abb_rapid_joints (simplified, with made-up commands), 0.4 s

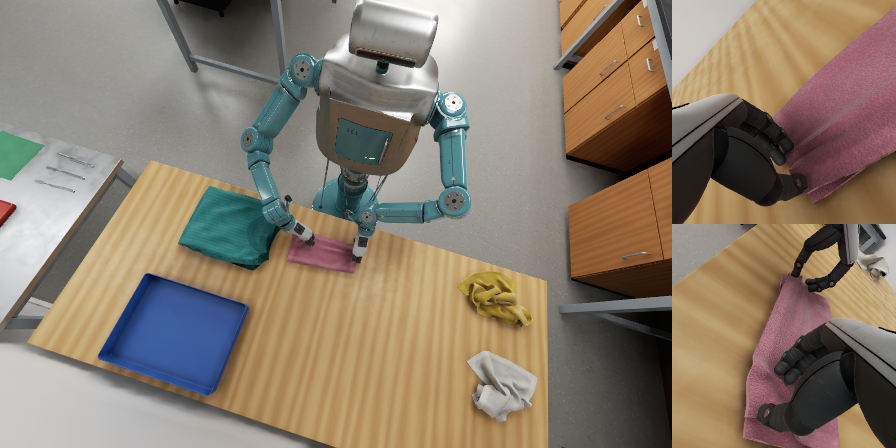R joints 48 30 -56 81 73 -64 -46, 481 -120 826, -1 -7 -100, 17 98 -7, 35, tips 15 22 124, 21 72 125, 4 72 125. L joints 84 24 -119 102 34 -69 112, 469 109 826, -6 -1 -100, -98 -18 6, 25, tips 15 -29 124, 21 -71 125, 4 -65 126. Torso joints 346. Base. Camera 797 39 1887, -37 -4 -93, -29 95 7
T_ROB_R: MoveAbsJ [48.2,30.2,-56.5,81.2,73.5,-63.8,-46.4], v10, fine, tool0;
T_ROB_R: g_MoveTo 35.3;
T_ROB_R: Set_thumb [14.8,21.9,124.2];
T_ROB_R: Set_index [21.0,72.4,125.0];
T_ROB_R: Set_middle [4.3,72.0,124.9];
T_ROB_L: MoveAbsJ [84.0,24.2,-119.0,101.8,34.4,-68.5,112.3], v10, fine, tool0;
T_ROB_L: g_MoveTo 24.5;
T_ROB_L: Set_thumb [14.9,-28.9,124.1];
T_ROB_L: Set_index [20.7,-71.5,124.9];
T_ROB_L: Set_middle [4.1,-65.3,125.5];
Set_torso [345.8];
Set_base [0.0,0.0,0.0];

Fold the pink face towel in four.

T_ROB_R: MoveAbsJ [48.2,30.3,-56.4,81.1,73.6,-63.8,-46.6], v10, fine, tool0;
T_ROB_R: Set_thumb [15.0,21.2,124.2];
T_ROB_R: Set_index [21.0,71.6,126.0];
T_ROB_R: Set_middle [4.4,72.4,124.9];
T_ROB_L: MoveAbsJ [83.9,24.2,-119.0,102.2,34.4,-68.8,112.4], v10, fine, tool0;
T_ROB_L: g_MoveTo 24.0;
T_ROB_L: Set_thumb [14.8,-28.9,124.3];
T_ROB_L: Set_index [20.7,-71.3,124.8];
T_ROB_L: Set_middle [4.1,-65.3,125.6];
Set_base [0.1,-0.1,0.0];
